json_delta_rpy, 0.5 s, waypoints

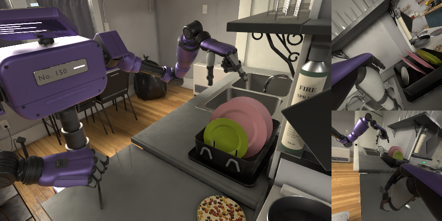R 532 -142 32, -16 45 -88, 61 74 27, 4, tips 29 59 196, 31 100 199, 12 79 110, -18 75 98, -39 73 89. L 750 571 254, 31 -2 -95, -95 0 -31, 122, tips 26 19 216, 26 -182 217, 11 -76 130, -17 -71 115, -37 -68 104. Camera 1188 -405 659, -59 65 -48, 76 65 -6

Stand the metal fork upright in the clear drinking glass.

{"right": {"position": {"x": 48.1, "y": -14.2, "z": 58.5}, "rotation": {"roll": 22.6, "pitch": 20.3, "yaw": -13.6}, "grip": 0.00, "thumb": {"thumb_x": 2.4, "thumb_y": 10.9, "thumb_z": -3.9}, "index": {"index_x": 1.8, "index_y": -11.0, "index_z": -6.0}, "middle": {"middle_x": 0.0, "middle_y": 0.0, "middle_z": -0.1}, "ring": {"ring_x": -0.4, "ring_y": 0.5, "ring_z": -0.1}, "little": {"little_x": 0.7, "little_y": 0.0, "little_z": -0.1}}, "left": {"position": {"x": 0.0, "y": 0.1, "z": -0.1}, "rotation": {"roll": 0.1, "pitch": 0.0, "yaw": 0.1}, "grip": 0.72, "thumb": {"thumb_x": 0.1, "thumb_y": 0.0, "thumb_z": 0.0}, "index": {"index_x": 0.0, "index_y": -0.2, "index_z": 0.7}, "middle": {"middle_x": 0.0, "middle_y": -0.4, "middle_z": 0.1}, "ring": {"ring_x": -0.1, "ring_y": -0.1, "ring_z": -0.6}, "little": {"little_x": 0.5, "little_y": 0.0, "little_z": -0.1}}}
